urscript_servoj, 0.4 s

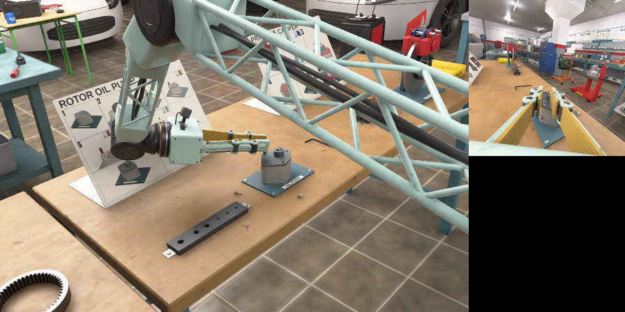R joints 5 74 69 -63 95 -32, 816 -374 108, -49 -85 -21, -86 50 -2, 20. Torso joints 164. Base. Camera 60 378 644, 66 -58 -47, -68 -73 -6
servoj([0.0914, 1.2930, 1.2047, -1.1011, 1.6528, -0.5551])
rq_move(226)
set_torso([0.164])
set_base([0.000, 0.000, 0.0000])

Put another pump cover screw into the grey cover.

servoj([0.1386, 1.1601, 1.2532, -0.8879, 1.5376, -0.4202])
rq_move(215)
set_base([0.000, 0.000, -0.0001])
